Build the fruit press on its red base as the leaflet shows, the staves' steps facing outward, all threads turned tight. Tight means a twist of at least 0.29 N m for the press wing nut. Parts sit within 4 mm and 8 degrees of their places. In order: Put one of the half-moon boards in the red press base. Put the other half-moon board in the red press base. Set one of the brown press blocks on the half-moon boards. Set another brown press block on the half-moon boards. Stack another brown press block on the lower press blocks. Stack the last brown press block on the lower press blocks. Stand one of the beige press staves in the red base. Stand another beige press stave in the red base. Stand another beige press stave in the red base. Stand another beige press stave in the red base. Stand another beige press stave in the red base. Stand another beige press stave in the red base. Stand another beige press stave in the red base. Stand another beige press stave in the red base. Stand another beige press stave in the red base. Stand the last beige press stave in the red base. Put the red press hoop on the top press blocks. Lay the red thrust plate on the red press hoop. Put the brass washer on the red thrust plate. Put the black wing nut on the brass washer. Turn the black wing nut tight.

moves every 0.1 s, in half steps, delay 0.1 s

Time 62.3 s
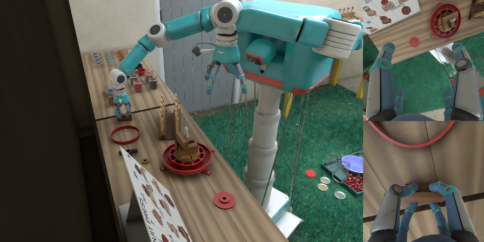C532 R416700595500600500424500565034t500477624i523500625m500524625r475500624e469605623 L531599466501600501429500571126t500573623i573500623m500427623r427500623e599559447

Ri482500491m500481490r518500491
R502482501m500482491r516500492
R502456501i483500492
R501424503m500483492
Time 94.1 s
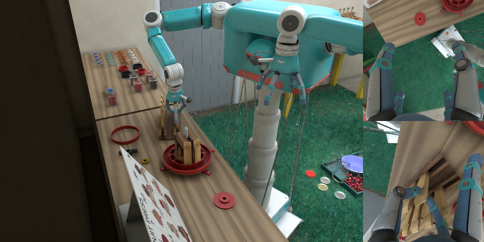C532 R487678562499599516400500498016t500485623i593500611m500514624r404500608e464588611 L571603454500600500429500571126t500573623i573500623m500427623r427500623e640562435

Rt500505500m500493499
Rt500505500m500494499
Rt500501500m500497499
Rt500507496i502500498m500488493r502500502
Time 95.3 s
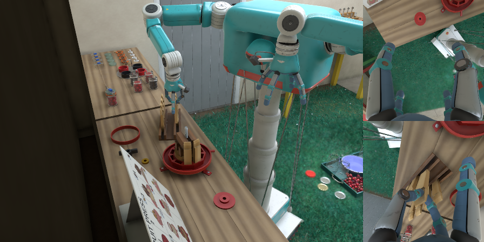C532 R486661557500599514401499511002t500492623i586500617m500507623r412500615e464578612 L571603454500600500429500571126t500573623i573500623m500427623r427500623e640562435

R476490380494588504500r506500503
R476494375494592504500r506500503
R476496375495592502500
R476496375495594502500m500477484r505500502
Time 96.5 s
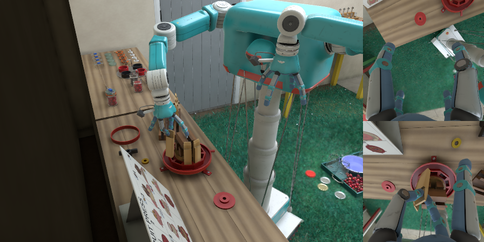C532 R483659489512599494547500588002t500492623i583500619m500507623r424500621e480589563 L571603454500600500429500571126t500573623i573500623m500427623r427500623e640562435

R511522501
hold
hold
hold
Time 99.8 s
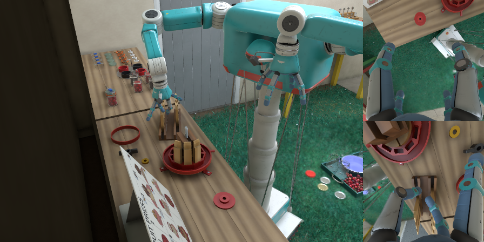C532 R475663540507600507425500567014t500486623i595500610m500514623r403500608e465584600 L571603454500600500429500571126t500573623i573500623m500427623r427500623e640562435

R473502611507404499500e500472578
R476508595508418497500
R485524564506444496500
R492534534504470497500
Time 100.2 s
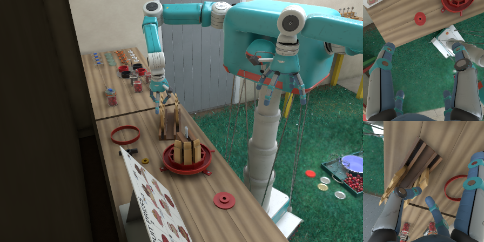C532 R469665563500599515400499507014t500486623i596500609m500514623r403500608e465578617 L571603454500600500429500571126t500573623i573500623m500427623r427500623e640562435

R497524512
hold
R502498501500500500500
hold
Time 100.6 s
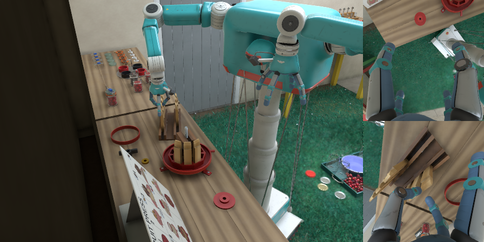C532 R468669565500599516400500498014t500486623i596500609m500514623r403500608e465580619 L571603454500600500429500571126t500573623i573500623m500427623r427500623e640562435

hold
R502518501t500499500m500501500
R502536501
R502538501
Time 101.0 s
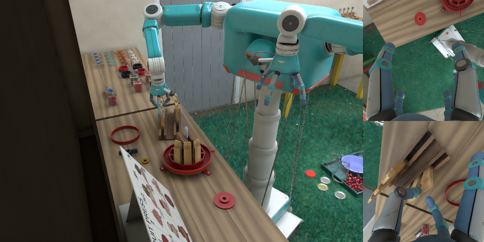C532 R469672566500599516400500498015t500486623i596500609m500514623r403500608e465581619 L571603454500600500429500571126t500573623i573500623m500427623r427500623e640562435

R502528501m500501500
R502514501
hold
hold
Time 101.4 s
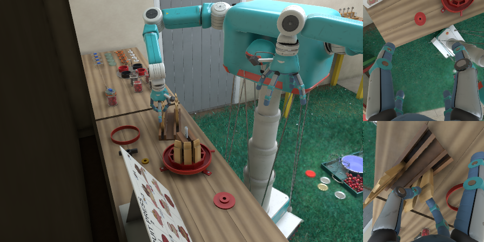C532 R469678566500599516400500498017t500485623i596500609m500515623r403500608e465585617 L571603454500600500429500571126t500573623i573500623m500427623r427500623e640562435

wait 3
Rt500505500m500495500
hold
Rm500495500
Rt500505500m500495500
Rt500505500m500495500
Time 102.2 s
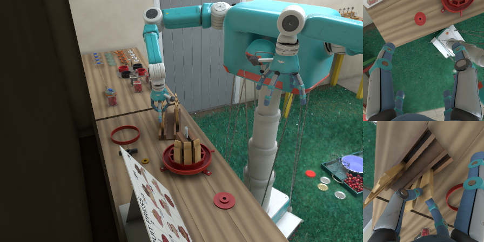C532 R469678566500599516400500498008t500489623i596500609m500511623r403500608e465585617 L571603454500600500429500571126t500573623i573500623m500427623r427500623e640562435

Rt500505500m500494500
Rt500504497m500492495r501500501
Rt500510493i496500504m500483488r503500503
Rt500516488i495500504m500475481r506500505
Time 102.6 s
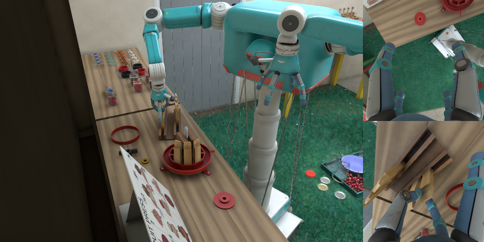C532 R469677565500599516400500498004t500492624i596500609m500510625r404500608e465585617 L571603454500600500429500571126t500573623i573500623m500427623r427500623e640562435

Ri495500504m500477483r507500505
R502490501i495500504m500477484r506500505
R502466501i495500504r505500504
R503444499i494500504r506500504
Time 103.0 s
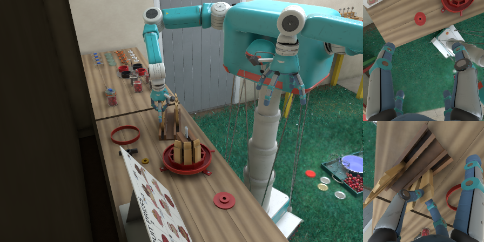C532 R469677566500599516400500498002t500493622i591500613m500508623r410500614e465585617 L571603454500600500429500571126t500573623i573500623m500427623r427500623e640562435

R514436494500502500500
R536442482500504500500i495500504r503500502
R564464464500506500500i494500503r504500502e498490463
R587486449502508501500i494500503r504500502e495504433
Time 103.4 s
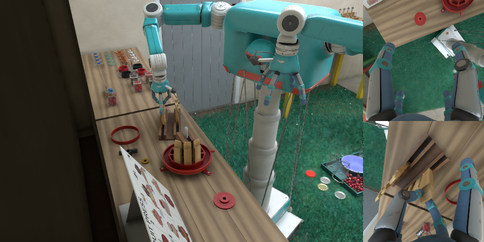C532 R472665563500599515400500500002t500493622i585500617m500508623r416500618e465579619 L571603454500600500429500571126t500573623i573500623m500427623r427500623e640562435

R600496440502510501500i497500502
R603498439500510500500i496500502r504500502
R603496439498508499500
R603496439500508500500i498500501r504500502
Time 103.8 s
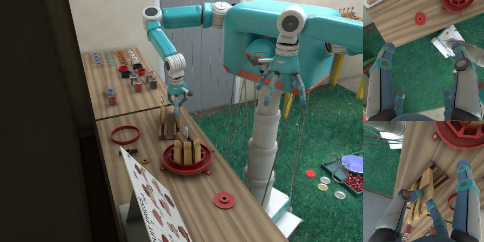C532 R492664550501599516400500506002t500493622i580500620m500508623r420500620e465582602 L571603454500600500429500571126t500573623i573500623m500427623r427500623e640562435

R600498431500510500500i499500500
R593498423500510500500i499500500
R582498413500510500500
R568496406500510500500
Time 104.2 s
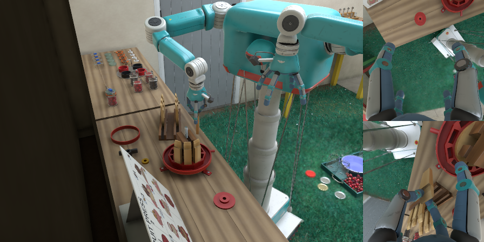C532 R511664537502599516401500512002t500493622i577500621m500508623r423500621e470588580 L571603454500600500429500571126t500573623i573500623m500427623r427500623e640562435

R552496396498510499500
R532498393498510499500
R497498401500510500500
R468498418500510500500
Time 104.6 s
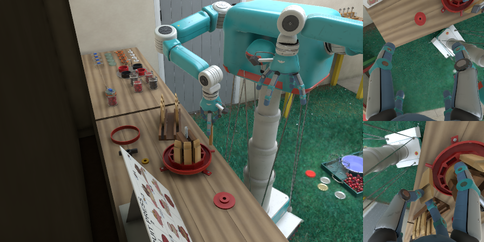C532 R524664512503599516402500521002t500493622i576500621m500508623r424500622e482592560 L571603454500600500429500571126t500573623i573500623m500427623r427500623e640562435

R455498445497508501500
R458498473497506501500
R476496491
hold
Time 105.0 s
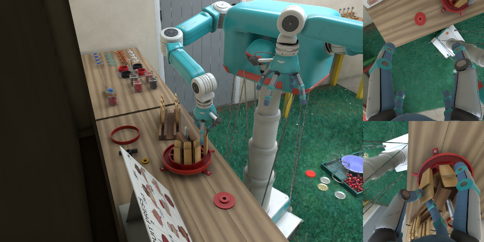C532 R516664500504599516404500527002t500493622i576500621m500508623r424500622e487592555 L571603454500600500429500571126t500573623i573500623m500427623r427500623e640562435

R499498502
R499498502
R499500502499500502500
R496504503497500505500
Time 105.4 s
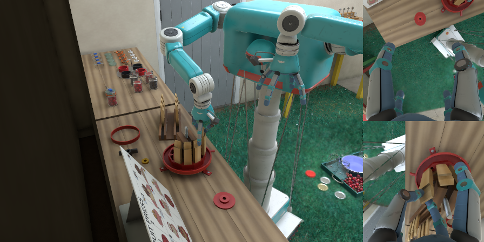C532 R515664499504599515404500527002t500493622i576500621m500508623r424500622e487592556 L571603454500600500429500571126t500573623i573500623m500427623r427500623e640562435

R495508502497500507500
R496510500497500505500
R499510502
R501510503
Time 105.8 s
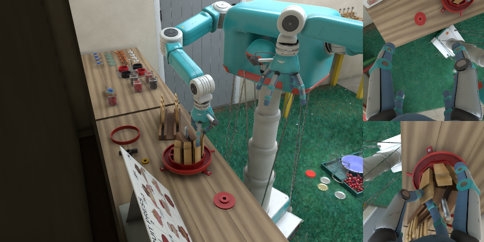C532 R514666499500599514404497527002t500493622i576500621m500508623r424500622e487593556 L571603454500600500429500571126t500573623i573500623m500427623r427500623e640562435

R502510501
hold
hold
hold
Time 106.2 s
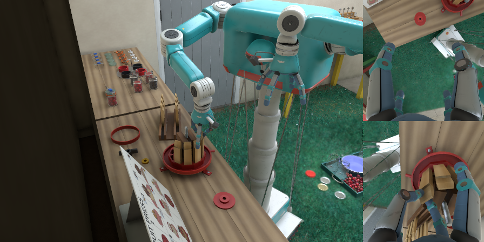C532 R514669499500599514404496527002t500493622i576500621m500508623r424500622e487594555 L571603454500600500429500571126t500573623i573500623m500427623r427500623e640562435

R501514503t500510494i499500500m500484490
R501526503t500502499i499500500m500496498
R502520501t500499500i501500500m500501500
Rt500498500i501500500m500502500
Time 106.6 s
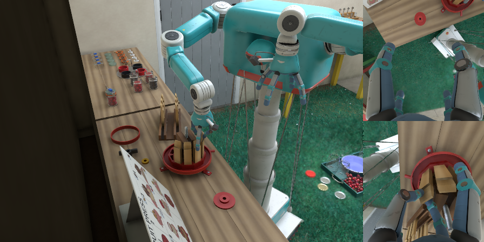C532 R514671500500599514404496527003t500492622i576500621m500508623r424500622e488596555 L571603454500600500429500571126t500573623i573500623m500427623r427500623e640562435

R502490501t500497500m500503500
R501476503t500497500
R501444503m500502500
R500420504i508500496m500502500r492500496
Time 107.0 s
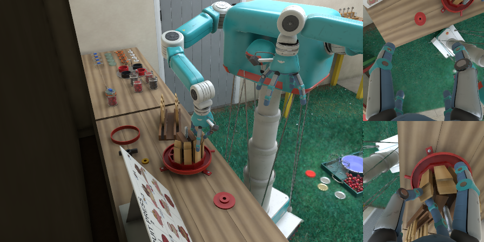C532 R514671499500599514404496527009t500489623i577500621m500511623r424500622e488595555 L571603454500600500429500571126t500573623i573500623m500427623r427500623e640562435

R494420522502498501500t500499500i512500493r488500493
R485438544502494501500t500499500
R472462576501492498500t500499500i511500492m500501500r490500493
R461482603501490498500t500499500i510500493r490500492
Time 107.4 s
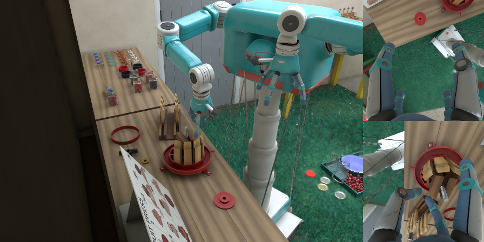C532 R512656504499599514403496525012t500487623i586500617m500513623r415500617e482586560 L571603454500600500429500571126t500573623i573500623m500427623r427500623e640562435

R459494618501488498500
R458498620501486498500i505500496r494500495
R459498618502486496500e457478608
R459498618503488499500 Le502496501
